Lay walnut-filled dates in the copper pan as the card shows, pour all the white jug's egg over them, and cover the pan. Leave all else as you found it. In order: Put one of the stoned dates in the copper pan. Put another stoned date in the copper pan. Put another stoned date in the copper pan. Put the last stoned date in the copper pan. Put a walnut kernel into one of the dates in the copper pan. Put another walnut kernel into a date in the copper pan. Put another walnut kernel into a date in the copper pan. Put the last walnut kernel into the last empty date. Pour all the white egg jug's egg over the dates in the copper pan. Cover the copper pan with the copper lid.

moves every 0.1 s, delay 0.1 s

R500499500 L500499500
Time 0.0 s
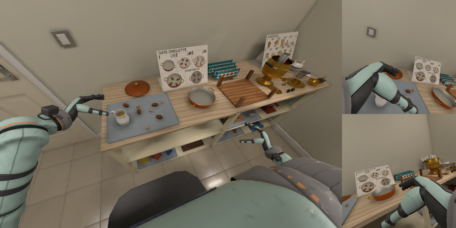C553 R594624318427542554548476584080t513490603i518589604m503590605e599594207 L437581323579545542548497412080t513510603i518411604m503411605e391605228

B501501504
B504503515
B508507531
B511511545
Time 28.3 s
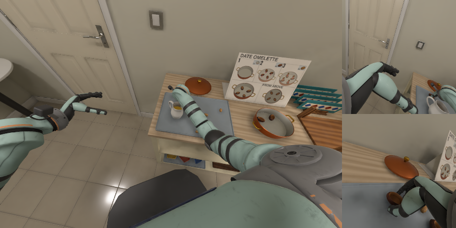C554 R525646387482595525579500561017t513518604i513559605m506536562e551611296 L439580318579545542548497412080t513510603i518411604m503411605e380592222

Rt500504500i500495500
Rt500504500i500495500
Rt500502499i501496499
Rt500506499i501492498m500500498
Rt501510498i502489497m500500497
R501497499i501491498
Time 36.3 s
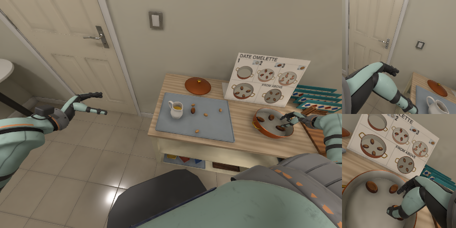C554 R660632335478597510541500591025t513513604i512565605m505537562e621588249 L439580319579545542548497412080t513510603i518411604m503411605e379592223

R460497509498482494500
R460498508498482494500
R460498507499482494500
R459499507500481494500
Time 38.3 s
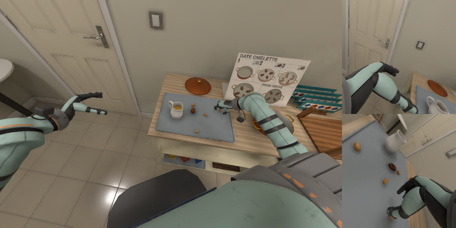C554 R575633353515597520420500559025t513513604i512565605m505537562e613598263 L439580319579545542548497412080t513510603i518411604m503411605e379592223

R461499506506482497500e486509518
R461499506506483498500e486508518
R462500506506483498500e485508518
R461502507506484499500e482509519
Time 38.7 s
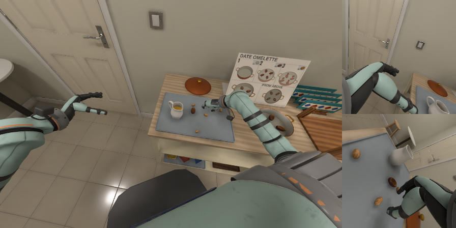C554 R558633356512594531407500536025t513513604i512565605m505537562e607601271 L439580318579545542548497412080t513510603i518411604m503411605e380592223

R463507507504488499500e480510517
R469513508502493500500e479511514
R478517507501497500500e480511509
R488519505
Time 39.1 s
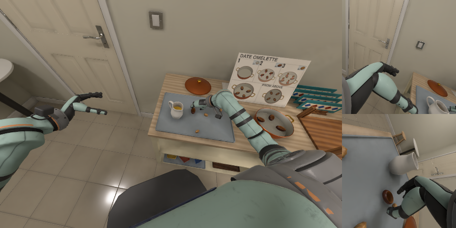C554 R543638360508592537402500521025t513513604i512565605m505537562e599605279 L439580318579545542548497412080t513510603i518411604m503411605e380592223

R495517503
R499513502
R500507501
R501502500
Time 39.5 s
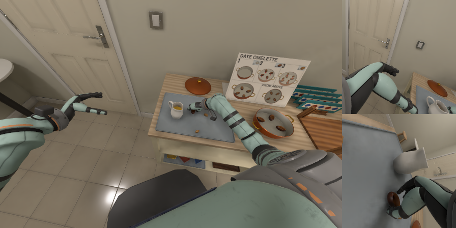C554 R541645362508592538402500521025t513513604i512565605m505537562e594608279 L439580318579545542548497412080t513510603i518411604m503411605e380592223

hold
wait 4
R501499499
hold
hold
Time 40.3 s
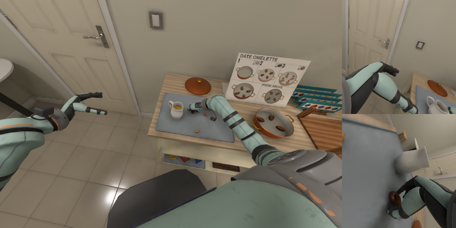C554 R541646362508592538402500521025t513513604i512565605m505537562e594609279 L439580318579545542548497412080t513510603i518411604m503411605e380592223

hold
Rt500505500i500495500
hold
Ri500495500
Rt500504500i500494500
Rt500504500i500494500
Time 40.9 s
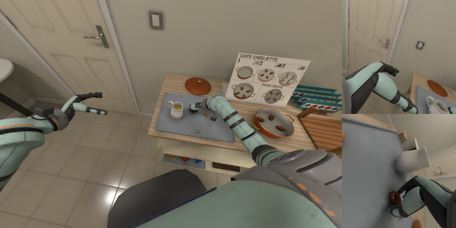C554 R541646362508592538402500521019t513517604i513561605m505537562e594609279 L439580318579545542548497412080t513510603i518411604m503411605e380592223

Ri500494500
Rt500499500i500498500
Rt500503499i501495498m500500499
Rt500508498i501491497m500500497
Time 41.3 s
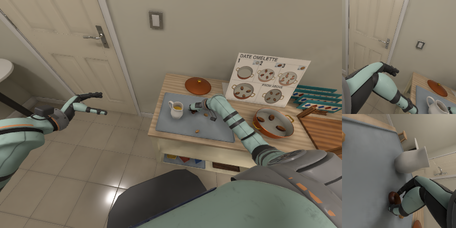C554 R541646362508592538402500521015t513519605i513557606m505537562e594609279 L439580318579545542548497412080t513510603i518411604m503411605e380592223

Rt501512498i502490497
R501494499i501491498m500500497
R501486499t501511498m500500497
R508479497i501490498
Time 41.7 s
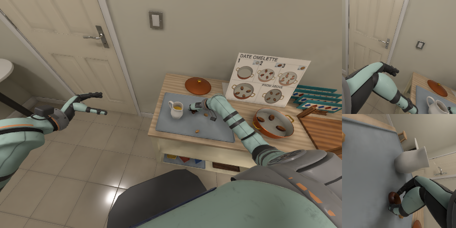C554 R541645362508592538402500521013t513520604i513555605m505537560e594608279 L439580318579545542548497412080t513510603i518411604m503411605e380592223

R519477494500501500500m500500497
R531480490500503500500e521490487
R541485486500504500500e524490478
R547490484500505501500m500500498e525489473
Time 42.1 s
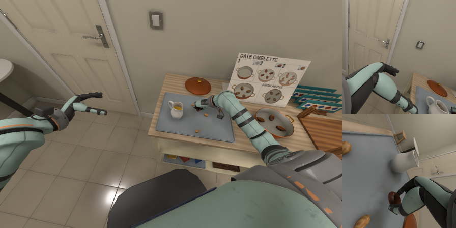C554 R549637360509592538403500523013t513521604i513555605m505537556e601604277 L439580318579545542548497412080t513510603i518411604m503411605e380592222

R550494484500506500500e523488471
R551496484500506500500e520488471
R551496483500505500500m500501498e518488471
R550496483500505499500e515488472
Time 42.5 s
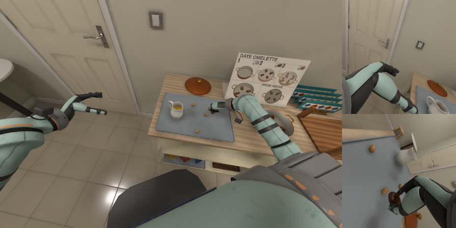C554 R573634352512592537405499532013t513521604i513555605m505537554e613598261 L439580318579545542548497412080t513510603i518411604m503411605e379592223

R550496484500506499500e512489474
R551496484500506500500
R551496483500506500500
R550496483500506499500
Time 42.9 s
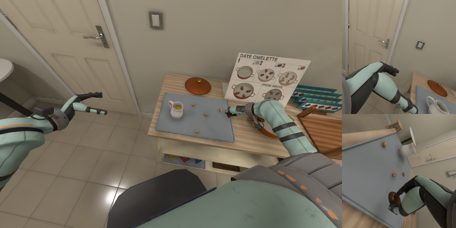C554 R593633346514592536408499538013t513521604i513555605m505538553e617594252 L439580319579545542548497412080t513510603i518411604m503411605e379592223

R550496484500505499500
R550496484500505499500
R550496484500506500500
R549496484500506499500e502495492
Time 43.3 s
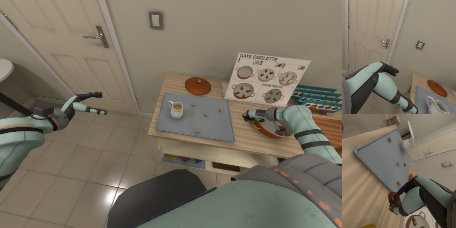C554 R615631339517592535411499546013t513521604i513555605m505538553e620589244 L439580319579545542548497412080t513510603i518411604m503411605e379592223

R547495484500506499500e502495494
R543496485500505500500e503495497
R539497487499504499500
R534499489499504499500
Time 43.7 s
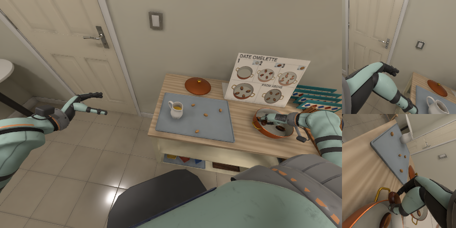C554 R636630333520592533415499553013t513521604i513555605m505538553e621587241 L439580319579545542548497412080t513510603i518411604m503411605e379592223

R528501490
R520503492500502499500
R512506495
R506506497
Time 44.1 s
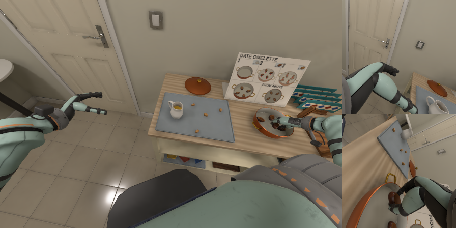C554 R649631328521592532417500556013t513521604i513555605m505538553e622585242 L439580319579545542548497412080t513510603i518411604m503411605e379592223

R501502498500500500500
R499499499
hold
hold
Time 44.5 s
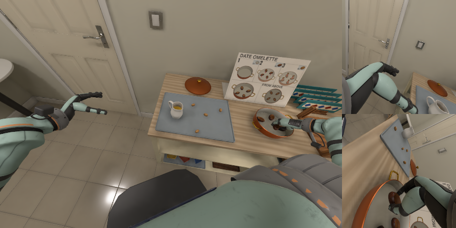C554 R650633328522592532417500557013t513521604i513555605m505538553e621586243 L439580319579545542548497412080t513510603i518411604m503411605e379592223

hold
R500505499
R500513499
R499517499t502510497i501491497
R499518500
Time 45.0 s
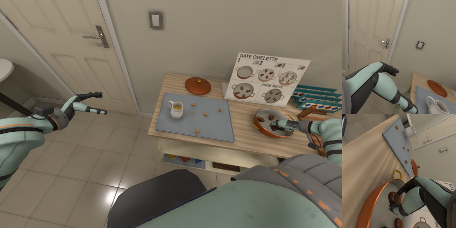C554 R650638328522592532418500557013t513521604i513555605m505538553e621588244 L439580319579545542548497412080t513510603i518411604m503411605e379592223

R499516500
R499513499
R500508498
R500504499
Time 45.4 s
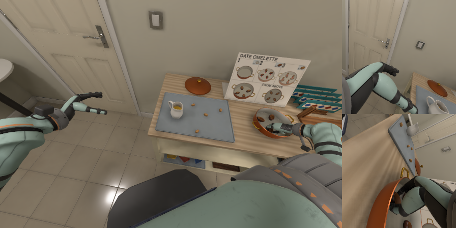C554 R650645328522592532417500556013t514521604i513555605m505538553e618592247 L439580319579545542548497412080t513510603i518411604m503411605e379592223

R499502499
R499499499
hold
R500498499
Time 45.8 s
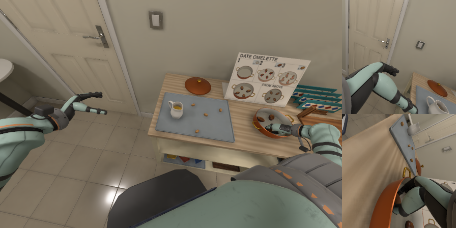C554 R650646328522592532418500557013t514521604i513555605m505538553e618592247 L439580319579545542548497412080t513510603i518411604m503411605e379592223

Rt500507499i501493498
Rt500502500i500498500
Rt500499500i500501500
Rt500499500
Rt500498500i500502500
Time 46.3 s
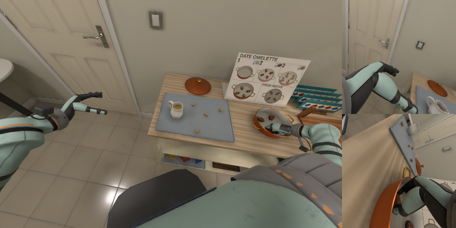C554 R650646328522592532418500557014t514520604i513556605m505538553e618592247 L439580319579545542548497412080t513510603i518411604m503411605e379592223

Rt500498500i500502500
Rt500494500i500507500m500500501
Rm500499504
Rt499496500m500498506
Rm500499506
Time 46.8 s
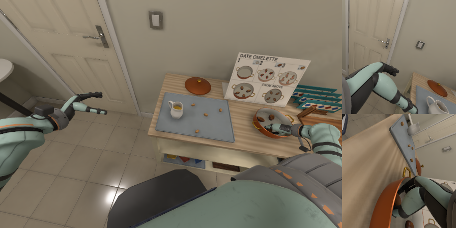C554 R650646328522592532418500557023t514514604i513563605m505537555e618592247 L439580319579545542548497412080t513510603i518411604m503411605e379592223

R500497499i500501500m500500505
R499490499m500500504
R498481500
R494474502501498500500
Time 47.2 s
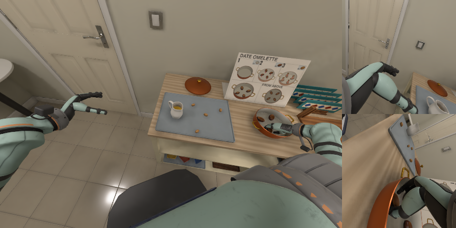C554 R650644328522592532418500557024t513513604i513565605m505536561e618592247 L439580319579545542548497412080t513510603i518411604m503411605e379592223

R487471505501497499500
R475474511502494499500
R465481517503492499500
R458489520503491499500
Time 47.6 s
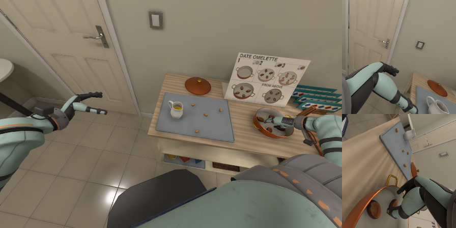C554 R642633332521591535414500551024t513513604i513565605m505536562e620588244 L439580319579545542548497412080t513510603i518411604m503411605e379592223

R455496522503490499500
R454499522503490499500
R454499522503490500500
R455499522503490500500
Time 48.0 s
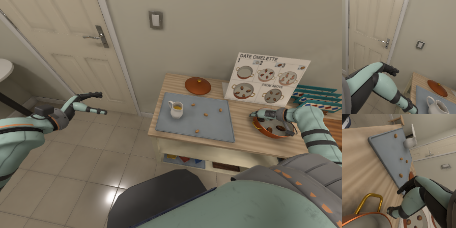C554 R623632342518589541408500538024t513513604i513565605m505536562e619591247 L439580319579545542548497412080t513510603i518411604m503411605e379592223

R455500522503490499500
R455500521503490499500
R457500521503491500500
R460503520503492500500
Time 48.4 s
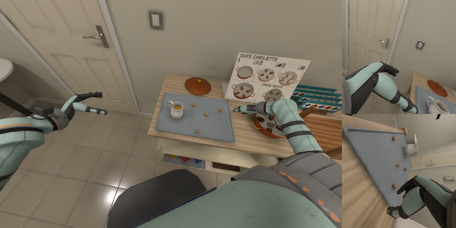C554 R603633353512587547403500524024t513513604i513565605m505536562e616594256 L439580319579545542548497412080t513510603i518411604m503411605e379592223

R465507519502493500500
R473512516502495500500
R480516514
R488517510
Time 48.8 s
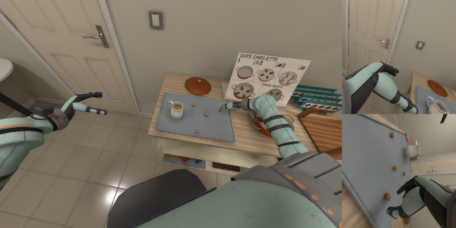C554 R589638361508586551401500515024t513513604i513565605m505536562e611599265 L439580318579545542548497412080t513510603i518411604m503411605e379592223

R495516506e487510508
R499513503500500500500e489508506
R500509502
R500504501
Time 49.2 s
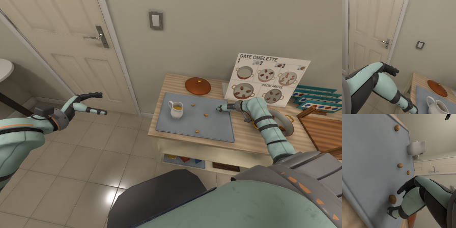C554 R587645364508586551401500515024t513513604i513565605m505536562e606603269 L439580318579545542548497412080t513510603i518411604m503411605e379592223

hold
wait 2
Rt500505500i500495500
hold
Ri500495500
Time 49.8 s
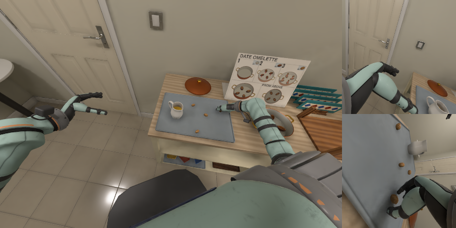C554 R587646365508586551401500515024t513514604i513564605m505536562e605604269 L439580319579545542548497412080t513510603i518411604m503411605e379592223

Rt500504500i500495500
Rt500503500i500495500
Rt500503500i500495500
Rt500503500i500495500
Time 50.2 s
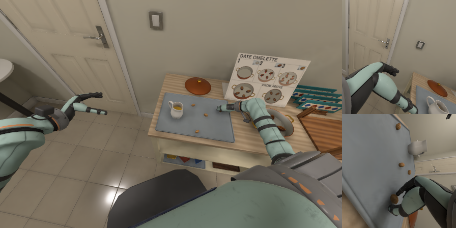C554 R587646365508586551401500515015t513519604i513557605m505536562e605604269 L439580319579545542548497412080t513510603i518411604m503411605e379592223

Rt499504500i500495500
Ri500495500
Rt500504500i501494500
Rt500504500i501494500
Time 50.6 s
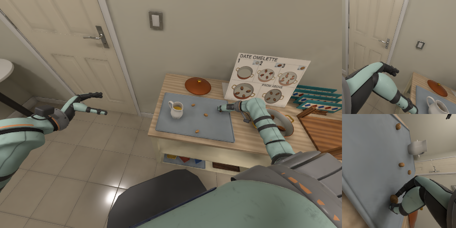C554 R587646365508586551401500515009t513523604i513552606m505536562e605604269 L439580319579545542548497412080t513510603i518411604m503411605e379592223

Rt500504500
Rt500503499i500496498
Rt501507498i501492497m500500498
Rt501511497i501489496m500500497
